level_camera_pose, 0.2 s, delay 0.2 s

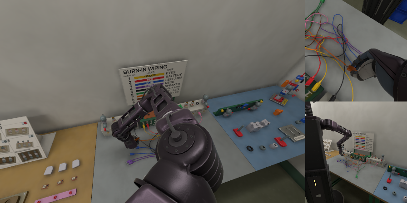R -105 686 321, 11 79 60, 34 54 -77, 7, tips 13 29 104, 21 48 105, 6 49 104, -9 36 47, -18 35 43. Base. Head -60 46. Camera 795, 0 72 69, 100 0 0
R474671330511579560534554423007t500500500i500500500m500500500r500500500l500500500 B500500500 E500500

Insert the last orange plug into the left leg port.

R463673327465575555562563454000t502513496i498491496m500496498 E501500
